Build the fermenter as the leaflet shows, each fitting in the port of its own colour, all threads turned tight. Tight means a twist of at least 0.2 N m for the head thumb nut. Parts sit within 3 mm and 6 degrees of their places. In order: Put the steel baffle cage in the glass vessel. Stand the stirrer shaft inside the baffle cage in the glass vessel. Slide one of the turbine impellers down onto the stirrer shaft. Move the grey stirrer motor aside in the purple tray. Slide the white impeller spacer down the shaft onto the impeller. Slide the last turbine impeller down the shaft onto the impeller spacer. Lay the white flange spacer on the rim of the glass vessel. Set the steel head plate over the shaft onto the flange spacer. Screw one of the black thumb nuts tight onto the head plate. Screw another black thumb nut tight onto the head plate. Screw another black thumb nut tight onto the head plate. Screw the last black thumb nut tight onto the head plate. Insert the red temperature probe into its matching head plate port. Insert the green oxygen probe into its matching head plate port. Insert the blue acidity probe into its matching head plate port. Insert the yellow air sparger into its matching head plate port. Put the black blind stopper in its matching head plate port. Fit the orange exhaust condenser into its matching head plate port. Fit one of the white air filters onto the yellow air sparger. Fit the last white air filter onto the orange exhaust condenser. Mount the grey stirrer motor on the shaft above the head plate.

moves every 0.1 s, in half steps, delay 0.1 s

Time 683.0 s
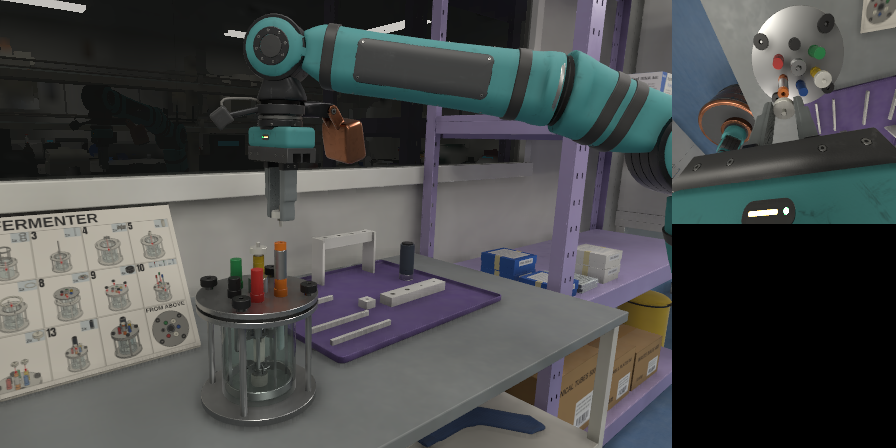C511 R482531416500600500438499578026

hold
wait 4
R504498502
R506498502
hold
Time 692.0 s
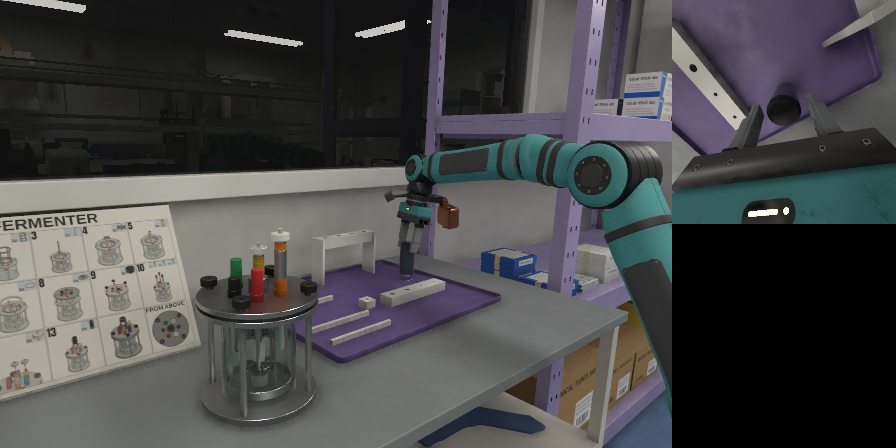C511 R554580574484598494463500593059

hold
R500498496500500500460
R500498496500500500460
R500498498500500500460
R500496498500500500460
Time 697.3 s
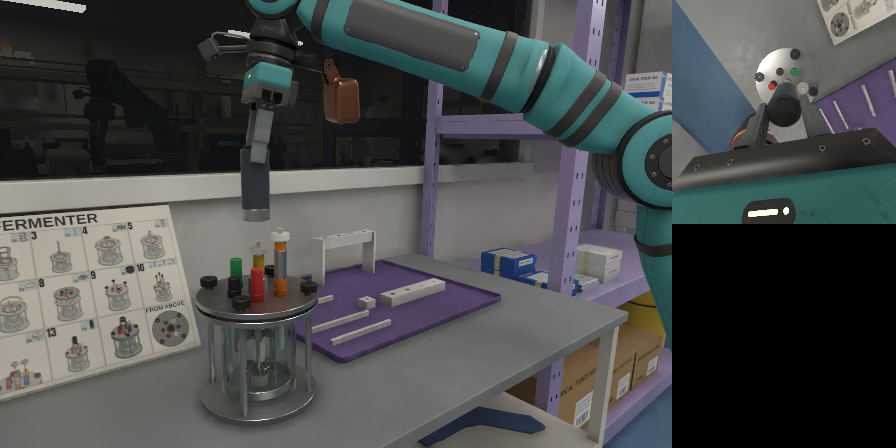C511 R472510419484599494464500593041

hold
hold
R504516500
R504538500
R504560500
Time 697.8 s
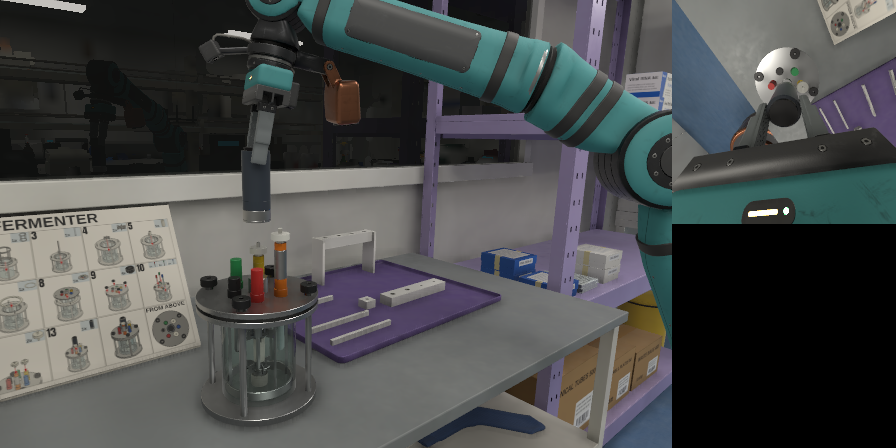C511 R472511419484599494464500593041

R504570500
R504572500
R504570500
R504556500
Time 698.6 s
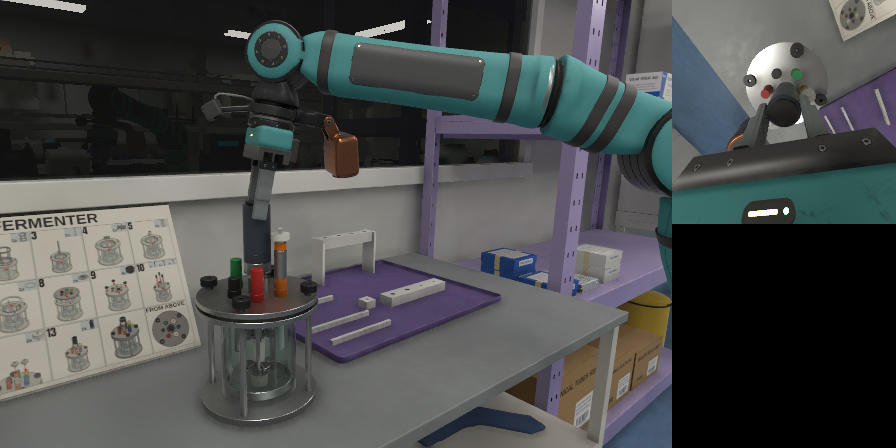C511 R472531419484599494464500593041

hold
R502496500
R502500500
R502504500
R502506500
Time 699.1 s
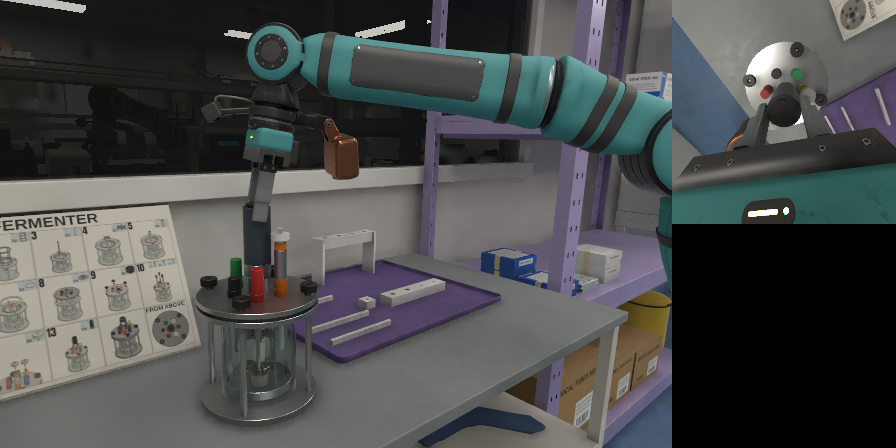C511 R472531419484599494464500593041

R504508500
R504508500
R504508500
R502508500
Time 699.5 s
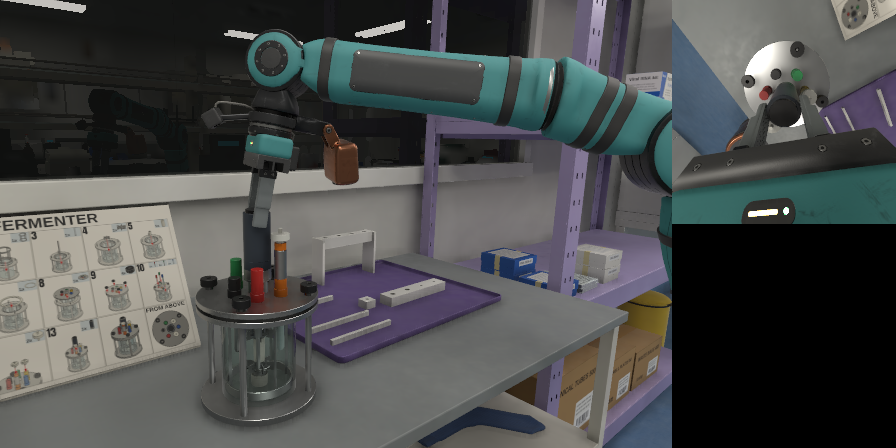C511 R472533419484599494464500593041

R502508500
R504508500
R504508500
R504504500
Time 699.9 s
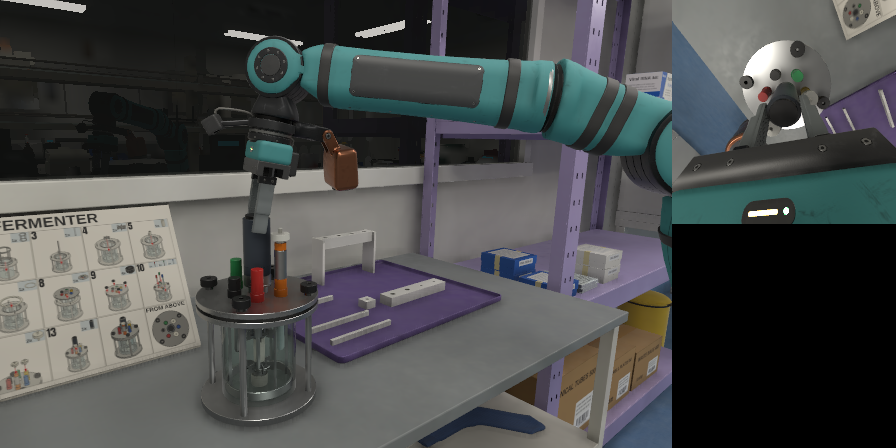C511 R472536419484599494464500593041

hold
hold
hold
R502496500500500502510
R502496500500500502509
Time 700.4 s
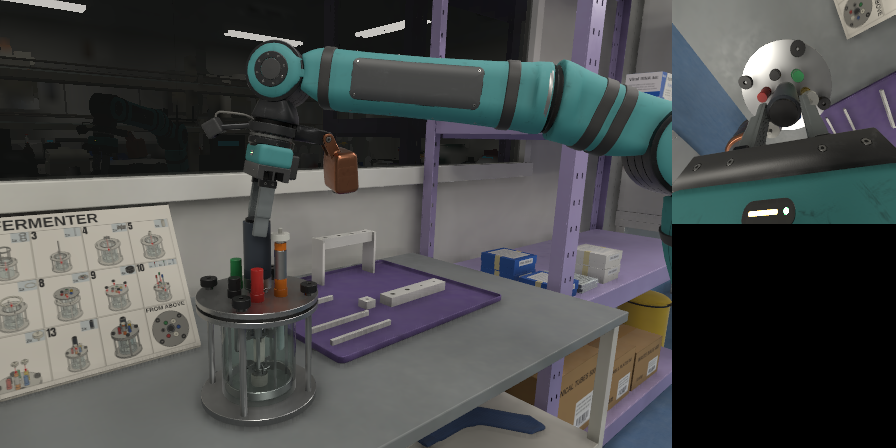C511 R472537419484599494464500593041

hold
hold
R504496500
R504476502
R506450506500500500503
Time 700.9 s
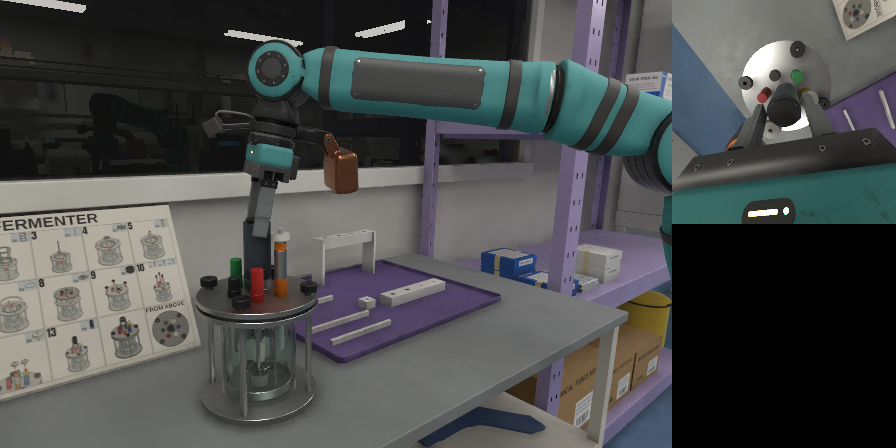C511 R472536419483598494464500593050

R515420525
R527404551500500500507
R541414584
R552436607500500500506
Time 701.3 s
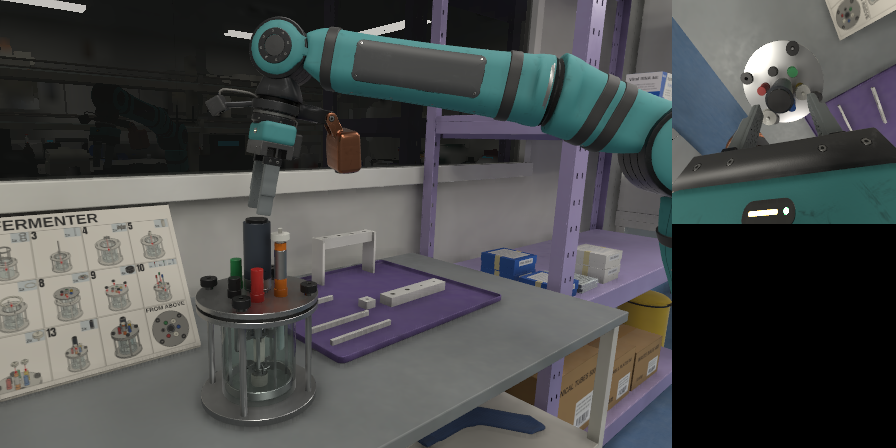C511 R473526423484598494464500593060

R559464621
R561482623500500500503
R555494611
R548500593
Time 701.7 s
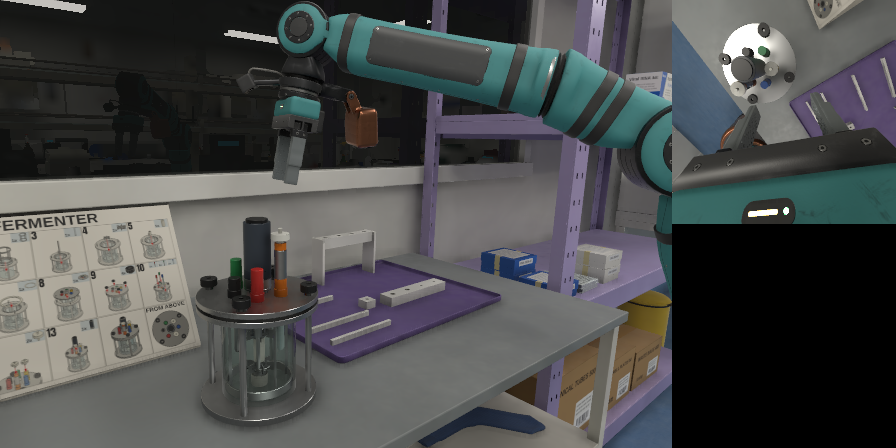C511 R481519441483598493464500593069

R536500570
R527500549
R516498529
R509498514
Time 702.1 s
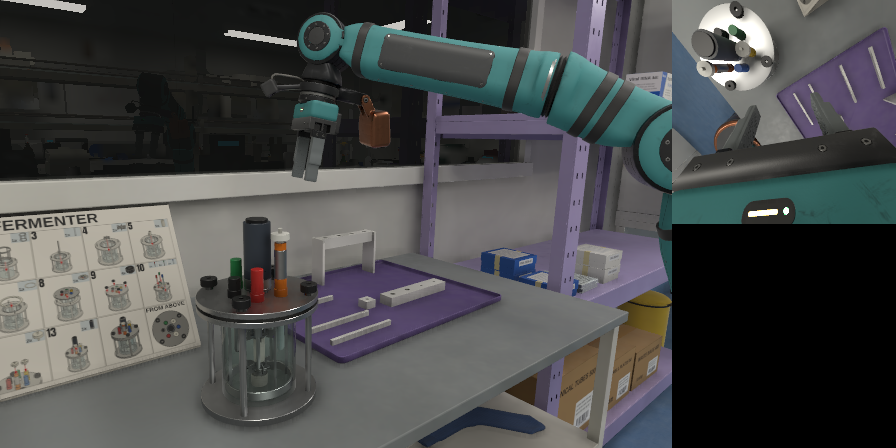C511 R488519454483598493464500593069

hold
hold
hold
hold
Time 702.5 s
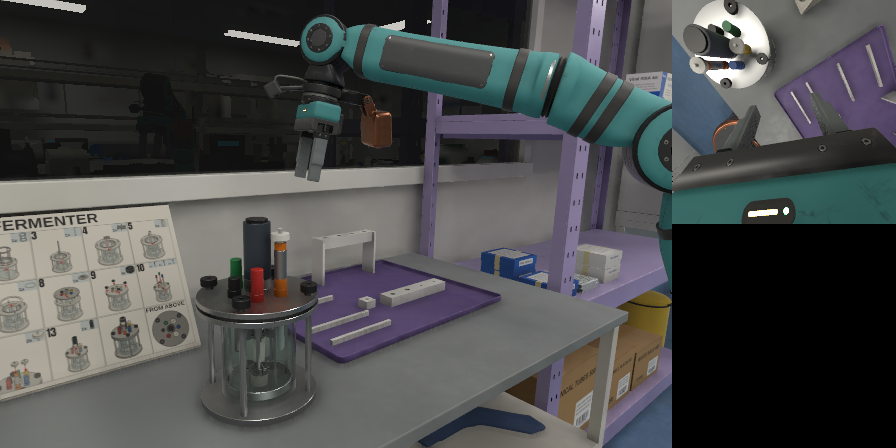C511 R488519456484598494464500593069

hold
hold
hold
hold
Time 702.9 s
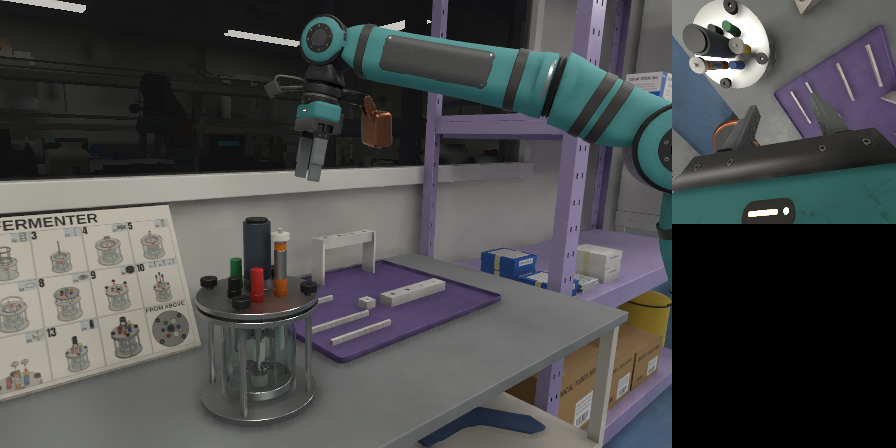C511 R488519456484598494464500593069

hold
hold
hold
hold
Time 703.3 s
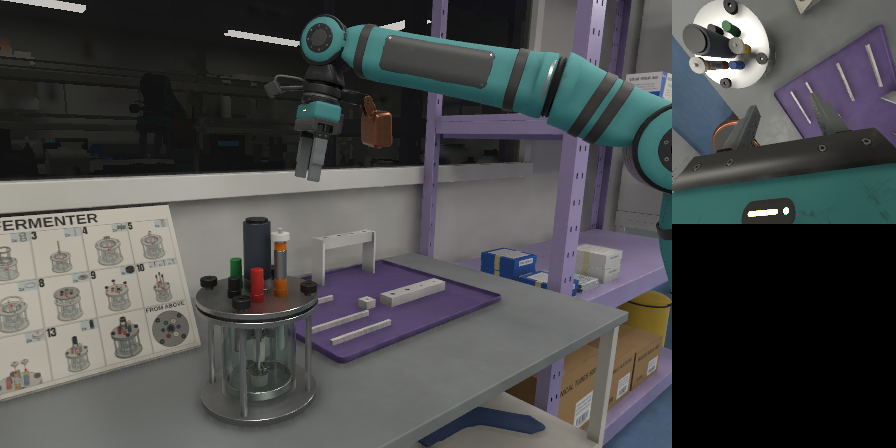C511 R488519456484598494464500593069

done
